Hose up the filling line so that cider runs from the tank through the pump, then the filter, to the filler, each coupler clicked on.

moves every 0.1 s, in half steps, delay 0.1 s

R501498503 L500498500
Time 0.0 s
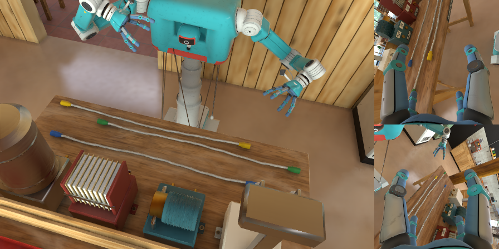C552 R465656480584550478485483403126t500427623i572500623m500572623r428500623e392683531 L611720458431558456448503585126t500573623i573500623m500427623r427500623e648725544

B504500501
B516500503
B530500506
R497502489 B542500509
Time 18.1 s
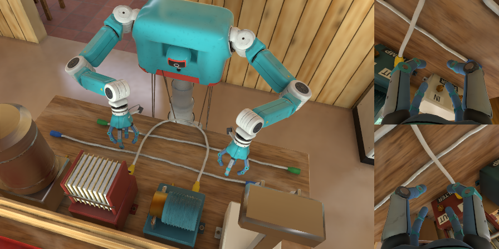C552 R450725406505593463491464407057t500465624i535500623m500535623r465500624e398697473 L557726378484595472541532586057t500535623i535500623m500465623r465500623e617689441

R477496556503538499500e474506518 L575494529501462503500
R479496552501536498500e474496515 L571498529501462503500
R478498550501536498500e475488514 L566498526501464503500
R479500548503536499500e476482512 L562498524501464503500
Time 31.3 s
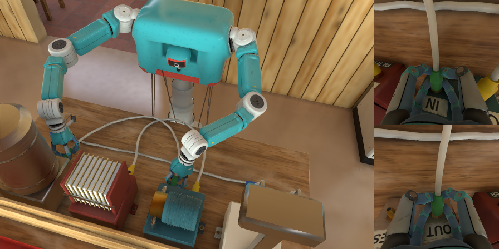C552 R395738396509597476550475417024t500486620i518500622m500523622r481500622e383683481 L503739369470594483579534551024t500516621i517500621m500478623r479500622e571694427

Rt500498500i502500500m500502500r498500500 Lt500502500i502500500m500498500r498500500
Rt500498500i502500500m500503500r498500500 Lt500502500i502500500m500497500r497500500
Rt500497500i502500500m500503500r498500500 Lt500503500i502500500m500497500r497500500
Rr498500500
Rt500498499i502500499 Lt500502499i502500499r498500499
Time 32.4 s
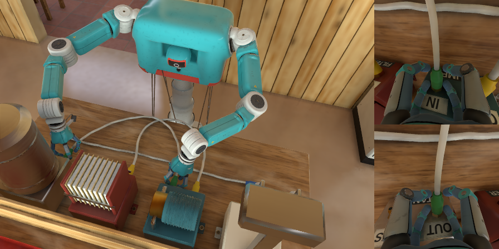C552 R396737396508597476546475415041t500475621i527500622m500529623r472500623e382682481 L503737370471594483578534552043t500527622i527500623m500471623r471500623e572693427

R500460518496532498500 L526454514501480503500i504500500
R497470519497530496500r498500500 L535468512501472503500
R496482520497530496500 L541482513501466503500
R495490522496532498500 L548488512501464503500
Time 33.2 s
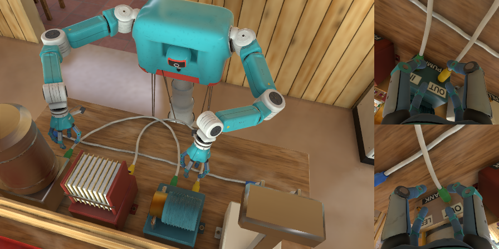C552 R394728404499596471501471404056t500465623i535500623m500535623r465500623e374677490 L520726374479594473548534581057t500535623i535500623m500465623r465500623e589691429

R489504528498532499500e486494518 L558494510499464502500
R491506529498532499500e485494519 L556494510501464503500e542498515
R490504527497532496500e487498520 L552496509501466503500e538492514
R489504528497532496500 L552496509502464501500
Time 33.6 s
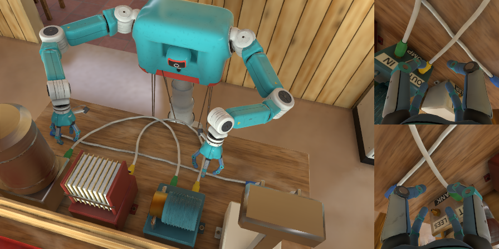C552 R392730410493595470478469407057t500465623i535500623m500535623r465500623e371677494 L532725376485594468524534591057t500535623i535500623m500465623r465500623e598691432

R490506531497532496500 L549498510502464501500
R491506529497532496500 L545496508499464502500
R489506528496532498500 L543500509499466502500
R489506528496532498500 L543502509501468503500
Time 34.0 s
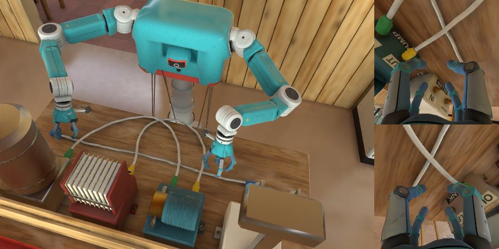C552 R389731416488595471455469416057t500465623i535500623m500535623r465500623e368677499 L543725377493594466498534594057t500535623i535500623m500465623r465500623e605691434

R490504527497532496500 L545504508502470501500
R490504527497532496500 L554510509502470501500
R489504528498532499500 L560518511501470503500
R489504528498532499500 L555524511499468502500
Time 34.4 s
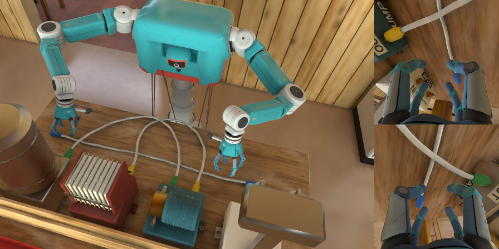C552 R387733421484595472438468429057t500465623i535500623m500535623r465500623e366677502 L552727379500594466478533592057t500535623i535500623m500465623r465500623e611692438

R493504526497530496500 L546528511500468500500
R491506525497528496500 L538526509502472501500
R491504520498522499500 L528522506501478503500
R494500515498516499500 L519512503499484502500
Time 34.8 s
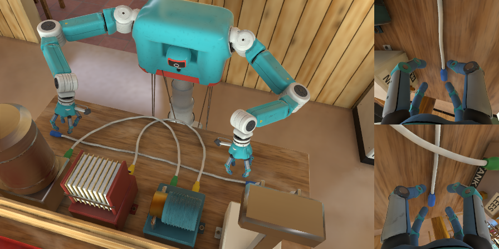C552 R385734427479595475422468446057t500465623i535500623m500535623r465500623e365678505 L564733381507594467457533584057t500535623i535500623m500465623r465500623e617694442

R499500511500510500500 L510504503500492500500
L504500502
hold
L502498501500500500500
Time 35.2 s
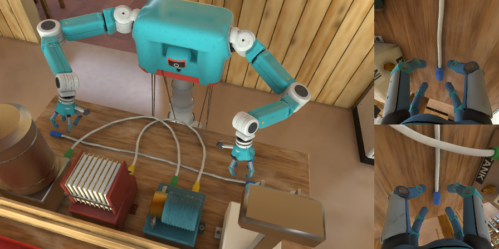C552 R384735429477594477417468455057t500465623i535500623m500535623r465500623e364678506 L567735381509594468449532580057t500535623i535500623m500465623r465500623e618695443

hold
hold
R476508498e497494505 L522510493500498500500
R454520498 L542522486
R449526498 L550530483498496499500
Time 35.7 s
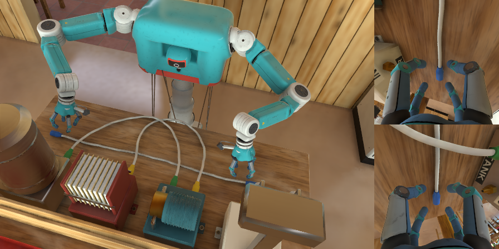C552 R384736429477594477417468454057t500465623i535500623m500535623r465500623e364677507 L568736381509594468448532580057t500535623i535500623m500465623r465500623e618695444

R454530498 L542532484
R465532497 L531534489
R480532499 L517534493
R492532498 L507534495
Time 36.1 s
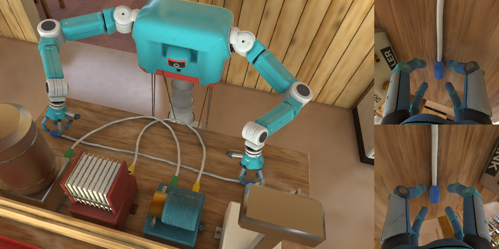C552 R373742428477594477417468455057t500465623i535500623m500535623r465500623e363680509 L578743377510594468447533578057t500535623i535500623m500465623r465500623e621697447

R496528498t500504500i496500500m500496500r504500500 L502530496500500500500t500496500i496500500m500504500r505500500
R497518501i495500500m500495500r505500500 L501518498t500495500i495500500m500505500
R501508503t500504500i495500500r505500500 L502506501m500505500r505500500
R502504501t500504500i495500500m500495500r505500500 L502506501t500496501i495500500m500505500r505500500
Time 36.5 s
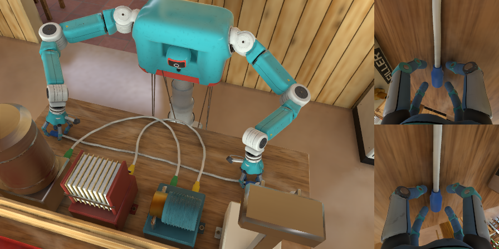C552 R371749428477594477417468455052t500468623i533500623m500532623r467500623e364683508 L579750376510594468447533578051t500531623i532500623m500467623r468500623e621700447

Rt500503501i495500500m500496500r505500500 L502506501t500497501i495500500m500505500r505500500
R500504500t500503501i495500500m500496500r505500500 L502506501t500497501i495500500m500505500r505500500
R500504500t500503501i495500500m500496500r505500500 L502506501t500497501i495500500m500505500r505500500
Rt500504501i495500500m500496500r505500500 Lt500497501i495500500m500505500r505500500
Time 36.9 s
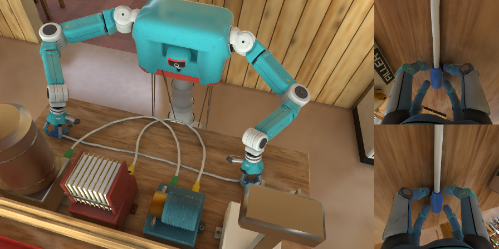C552 R371750428477595477417469455043t500472623i528500623m500528623r472500623e364683508 L579751376510594468447532578040t500526622i528500623m500472623r473500623e621700447

R498504499t500504500i495500500m500496500r505500500 L501506498t500497501i495500500m500505500r505500500
Rt500504500i495500500m500496500r505500500 Lt500497501i495500500m500502500r505500500
Rt500504501i494500500m500498501r501500500 Lt500497501i495500500m500499500r501500500
R500502500i497500500m500501500 Lt500501500i499500499m500502499r502500499
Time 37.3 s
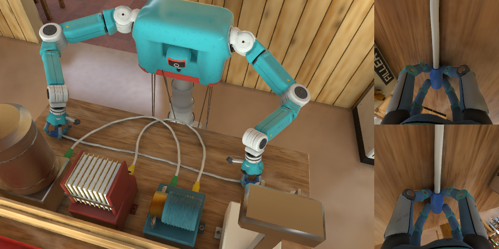C552 R371750428477594477417468455032t500479622i522500623m500524623r477500624e364683508 L579751376510594468447533578030t500520623i522500623m500476624r477500624e621700447

Rt500504501i500500499 Lt500485492i476500487m500526487r526500486
Rt500507496i486500493m500486494r514500494 Lt500471479i459500465m500544465r544500464
Rt500523485i464500475m500463476r536500476 Lt500464466i453500446m500549446r548500445
Rt500534470i453500452m500452454r547500454 Lt500465468i455500449r547500447
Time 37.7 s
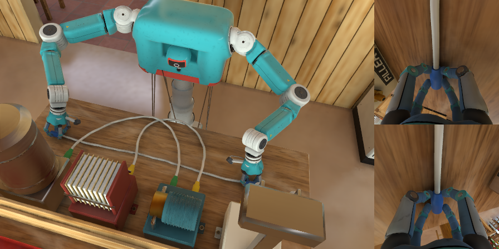C552 R371750428477594477417468455029t500482623i521500623m500524623r478500623e364684508 L579752376511594468447533578026t500517622i519500622m500478623r480500622e621701447

Rt500536466i453500445m500451446r547500447 Li455500451
Rt500535467i454500447
R501490503500498500500t500534468i454500448 L501492503502504501500
R502466505500494500500r547500447 L501468503504514497500
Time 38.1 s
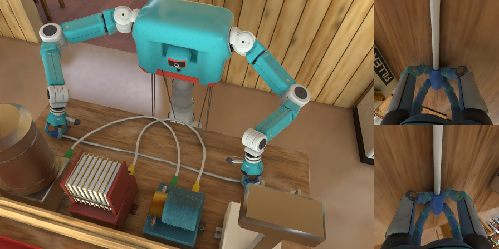C552 R371751428476594477417468455024t500485621i518500622m500522623r480500622e364684508 L579752376511594467447533578024t500516621i518500621m500478623r480500622e621701447

R508446515498486499500t500533469 L502448508503522495500e513466500
R520448540498476499500 L506450523504526493500e521462507
R532458560500470500500 L509460539504530493500
R547468566502468501500 L512470550505532491500
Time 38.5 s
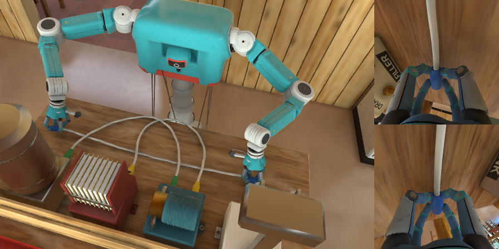C552 R372743430478594474421468448024t500485621i518500622m500522623r480500622e362678513 L580745377510594468457533584024t500516621i518500621m500478623r480500622e623695448

R558470556500466500500 L512476554505534491500
R568472538500464500500 L509478555505536491500
R576472520500464500500 L506472553506536492500
R586472505503462499500 L501466548506534492500
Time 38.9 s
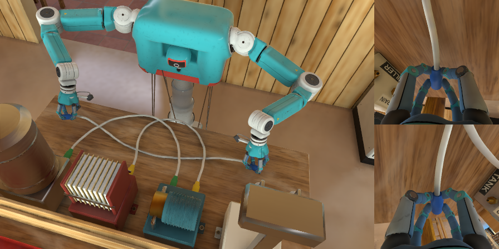C552 R385736443485594469439467428024t500485621i518500622m500522623r480500622e359673522 L582738389508595469486532594024t500516621i518500621m500478623r480500622e631688454

R596470494503462499500e511498458 L498458542505534491500e510482512
R597470488500462500500e514498448 L491454529505536491500e506468506
R596470485500462500500t500533470i454501449m500452445r547501447 L485456515506536492500e498468495
R587474481500462500500 L482466495505534491500
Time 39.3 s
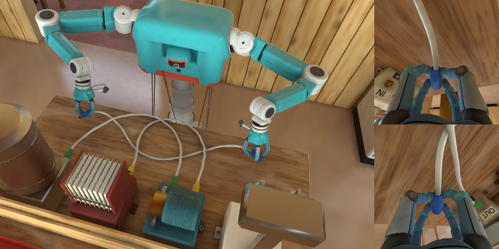C552 R405730442494594467462467413024t500485621i518500622m500522623r480500622e361672515 L581730398506596471513528595024t500516621i518500621m500478623r480500622e635682457

R581480475500462500500 L481482481505534491500
R574484467500464500500 L483490468505534491500t500467470i455499452m500548445r547499447
R573488457500464500500 L483496459505534491500
R570492442500462500500 L482504452505536491500
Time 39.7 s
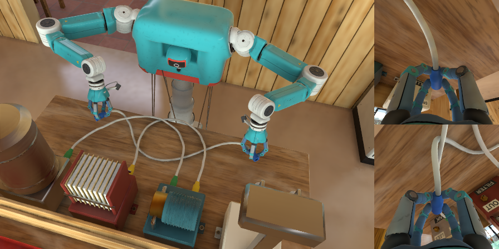C552 R423726437503594467488467406024t500485621i518500622m500522623r480500622e367674501 L577726394505596473539523589024t500516621i518500621m500478623r480500622e631681453

R564498427500462500500i454501449r547501447 L481508447505536491500
R552504415499462502500i454501449m500452444r547501447 L481510447505536491500
R542510413499462502500i454501449r547501447 L482510449505534491500
R532514422499464502500i454501449r547501447 L485512456505532491500i455499452r547499447
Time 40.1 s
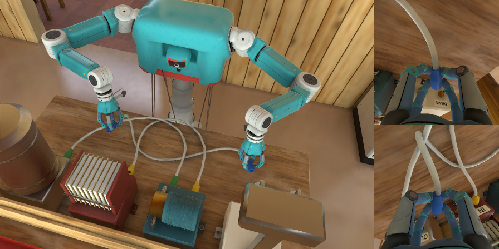C552 R436726423511594469512468406024t500485621i518500622m500522623r480500622e377677486 L574727384504597475560517578024t500516621i518500621m500478623r480500622e623684445

R523520431499468502500i454502449r547501447 L487516457502530492500i455499452r547499447
R514528440498476499500t500533471i454502449r547501447e539514469 L486526454501528494500i455499452r547499447
R504532450498484499500i454502449r547501447 L487532457503524495500i455499452m499548444r547499447
R496532461499488502500i454502449r547502446 L489530465503522495500i455499452m499548444r547499447
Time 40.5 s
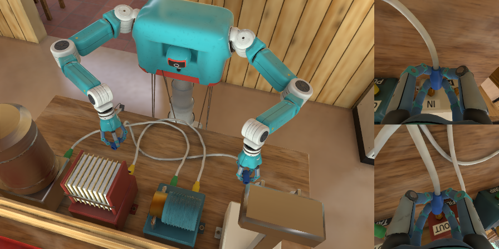C552 R443731405519595473537468413024t500485621i518500622m500522623r480500622e388681476 L570733373504597478579511560024t500516621i518500621m500478623r480500622e614687439

R494528474499490502500i454502449m500452443r547502446 L494526474501518494500i455499452m499548444r547499447
R496516486498494499500i454502449r547502446 L498514487500510496500i455498453m499548444r547499447
R498506495498496499500i454502449r547502446 L497504496i455498453m499548444r547499447
Ri454502449r547502446 L500498500500502500500i455498453m499548444r547499447
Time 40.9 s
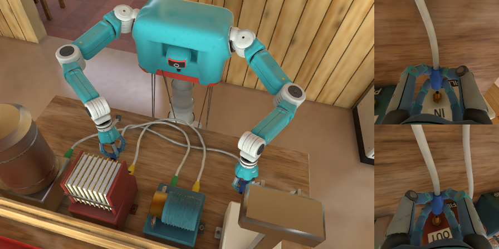C552 R442737398521594475544468416024t500485621i518500622m500522623r480500622e392684473 L568739366505598479587507550024t500516621i518500621m500478623r480500622e608689436

Ri454502449r547502446 Li455498453r547499447
Ri454502449r547502446 Li455498453m499548443r547499447
Ri454502449m500452442r547502446 Li455498453m499548443r547499447
Ri454502450r547502446 Lt500467471i455498453m499548443r547499447
Rt500533472i454502450r547502446 Li455498453m499548443r547499447
R499498497499502502500i454502450r547502446 L500498496i455498454m499548443r547499447
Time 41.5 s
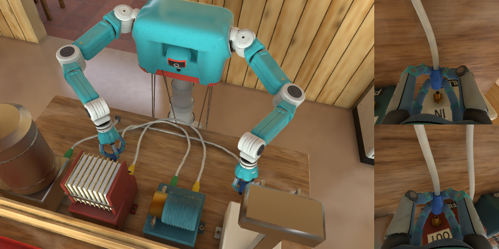C552 R442738398521594474545467417024t500485621i518500622m500522622r480500622e392685473 L568739366505598479587506549024t500516621i518500621m500478623r480500622e608689435

R495498484494502503500i454502450r547502446 L499496481497502501500i455498454m499548443r547499447
R492498473492500502500i454502450r547502446 L497496471i455498454m499548443r547499447
R492498473495500502500i454502450m500452441r547502446 L497496471497500501500i455498454m499548443r547498447
R493496478i454502450r547502446 L496496478i455498454r547498447
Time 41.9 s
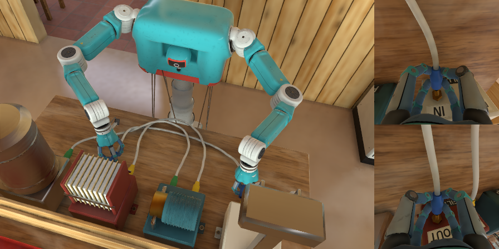C552 R440738394520594471545465418024t500485621i518500622m500522622r480500622e393685472 L568739361504597478587507548024t500516621i518500621m500478623r480500622e605689434

R498496483t500532472i454502450r547502446 L496496482i455498454m499548442r547498447
R498496487i454502450r547502446 L496496486i455498454m499548442r547498447
R497496489i454502450r547502445 L497496489i456498454m499548442r547498447
R497496489i454502450r547502445 L498498490i456498454m499548442r547498447
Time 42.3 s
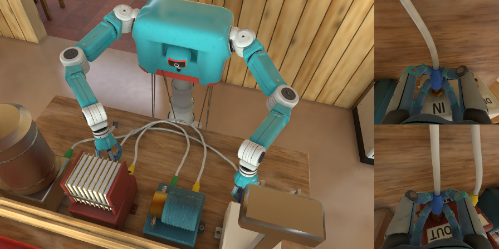C552 R439738390519594470545465418024t500485621i518500622m500522622r480500622e396685471 L566739357504597477587508548024t500516621i518500621m500478623r480500622e601689432

R498496490i454502450r547502445 L498498490i456498454r547498446
R498498492i454502450r547502445 L498498490i456498454m499548443r547498447
R498498495t500532473i454502451r547502446 Li456498454m499548444r547498448
Ri454502451m499452443r547502446 Li456498454m499548444r547498448
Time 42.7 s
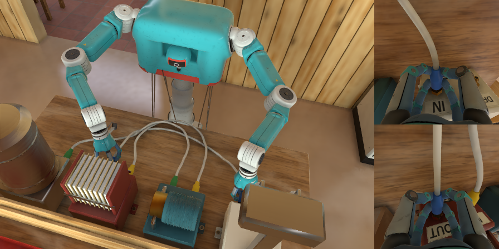C552 R439738388519594470545465418024t500485621i518500622m500522622r480500622e398685470 L566739356504597477587508548024t500516621i518500621m500478623r480500622e599689431

Ri454503451r547502445 Li456498455m499547444r547498448
Ri454503451r547502446 L499500493498500499500i456498455m499547444r547498448
Ri454503451r547502446 Li456498455m499547444r547498448
Ri454503451r547502445 Li456498455m499547444r547498448
R498498495i454503451r547502445 Lt499468472i456498455m499547444r547498448
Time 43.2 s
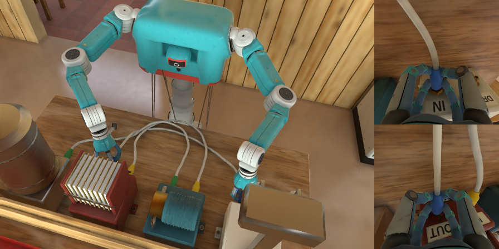C552 R439738388519594470545465418024t500485621i518500622m500522622r480500622e398685470 L566739356504597477587508548024t500516621i518500621m500478623r480500622e599689431

R498498492i454503451r547502446 L499498493i456498455m499547443r547498447
R496498486i454503451r547502446 L499498488i456498455m499547443r547498447
R494498481t500532474i454503451r547502447 L498500483i456498455m499547443r547498448
R495498479i454503451r547502446 L496498478i456498455m499547443r547498448
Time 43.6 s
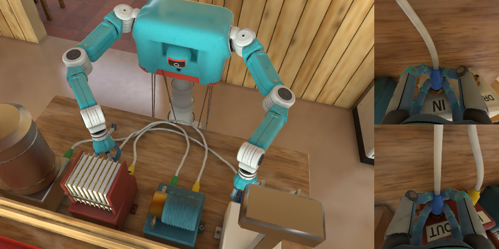C552 R439738387520594470545465418024t500485621i518500622m500522622r480500622e399685469 L566739355504597477587507548024t500516621i518500621m500478622r480500622e597689431

R493498478i454503451r547502447 L495498475t500466469i455500450m500548447
R494498474i454503452r547502447 L495498470
R493498471t500534468i454500447m500452447 L495500468
R492498473 L494498472
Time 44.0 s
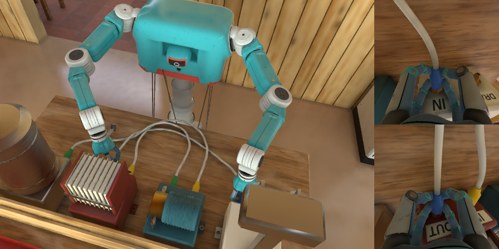C552 R438738386520594471545465418024t500485621i518500622m500522622r480500622e402685468 L565739354504598478587507548024t500515621i518500621m500478622r480500622e594688429

R493498476 L494498469
R494498474 L495498468
hold
hold
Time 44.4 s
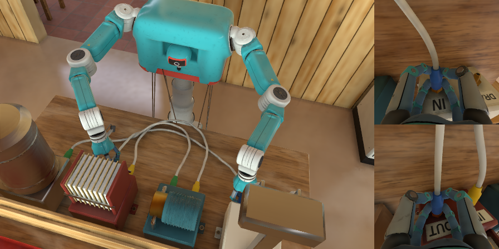C552 R438738385520594472545466418024t500485621i518500622m500522622r480500622e404685467 L565739354505598479587506549024t500515621i518500621m500478622r480500622e592688429

R495498484 L497500480
R498500495 L500500491
R499500502 L503500499
R501500507 L503500506
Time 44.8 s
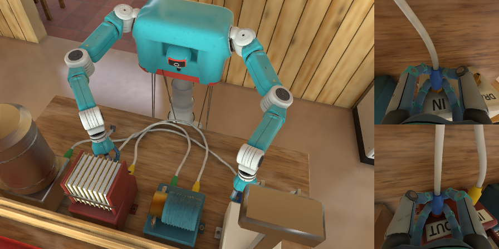C552 R438738385520594471545465418024t500485621i518500622m500522622r480500622e402685468 L565739354504597477587507548024t500515621i518500621m500478623r480500622e595688430

R502498508
L503500506
hold
hold
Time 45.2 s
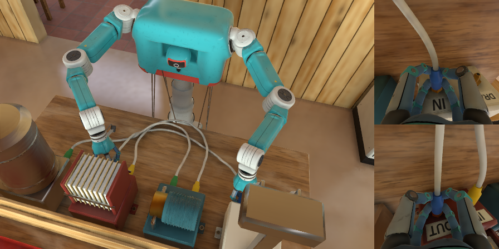C552 R438738386519593470545464418024t500485621i518500622m500522623r480500622e400685469 L565739354504597476587508548024t500515620i518500621m500478622r480500622e597689430

L501498498
L498498490
L498498483
L498498478
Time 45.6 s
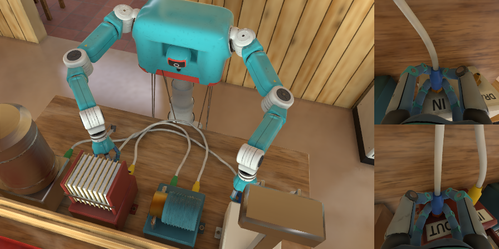C552 R438738386519593470545464418024t500485621i518500622m500522623r480500622e400685469 L565739354504597477587507548024t500515620i518500621m500478622r480500622e596689430

L495498475
L495498470
L495498468
L494498465
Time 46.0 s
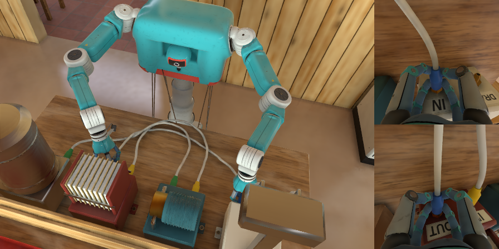C552 R438738386519593470545464418024t500485620i518500622m500522623r480500622e401686469 L565739354505598479587506549024t500515620i519500621m500478622r480500621e593688429

R501502494 L501502494500500500500
R499502493
L499504493
hold
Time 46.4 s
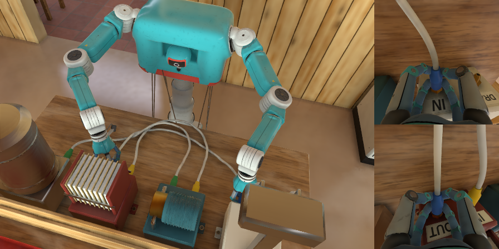C552 R439738386519594471545465418024t500485621i518500622m500522622r480500622e401685468 L565739354505598479587506549024t500515620i518500621m500478622r480500621e594688429

hold
R499500497 L499500497500500500500
hold
hold
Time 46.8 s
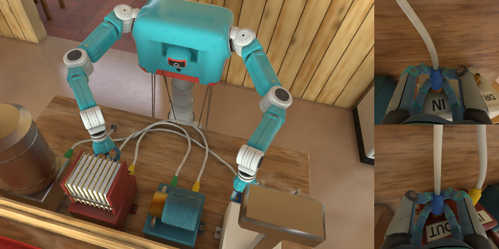C552 R439738386519594470545465418024t500485621i518500622m500522622r480500622e400685468 L565739354505598479587506550024t500515620i518500621m500478622r480500621e594688429

hold
hold
R500498500 L500498500500500500500
hold
hold
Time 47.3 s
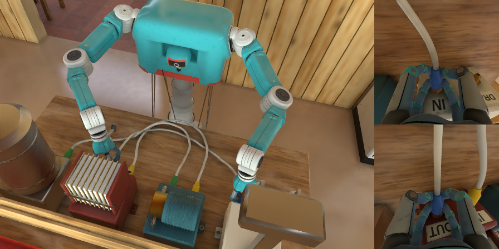C552 R439738386519594470545465418024t500485621i518500622m500522622r480500622e400685469 L565739354505598478587507550024t500515620i518500621m500478622r480500622e595689430

hold
L500498500500500500500
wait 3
Rt500526481i461500467m500459467r540500468 Lt500474481i462500469m500541467r540500468
Rt500509496i485500494m500485494r514500494 Lt500492496i486500494m500515494r514500494
Rt500499500i501500500m500501500r499500500 Lt500501500i500500501m500499500r499500500
